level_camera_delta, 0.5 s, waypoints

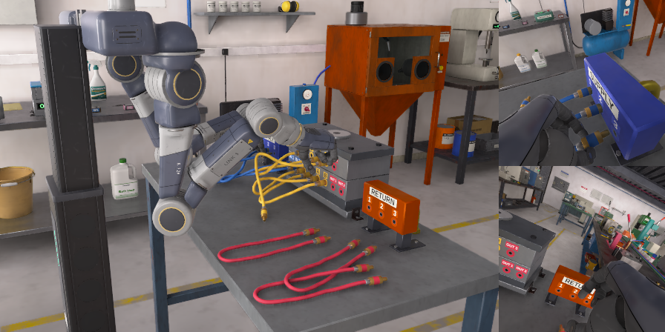R 177 368 1149, 24 91 35, 90 -34 28, 20, tips 15 22 125, 15 71 126, 6 43 74, -10 40 66, -21 40 59. L 48 517 1751, 43 88 19, 41 0 -91, 6, tips 17 -31 124, 16 -59 125, 6 -45 62, -10 -43 55, -22 -42 51. Base. Camera 1445, 0 31 95, 100 0 0

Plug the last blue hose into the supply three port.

R500500500t499501500i500500500m500500500r500500499l500500500 L506500498500500500494t502488497i502511496m500500500r500500500l501500501 B500500500
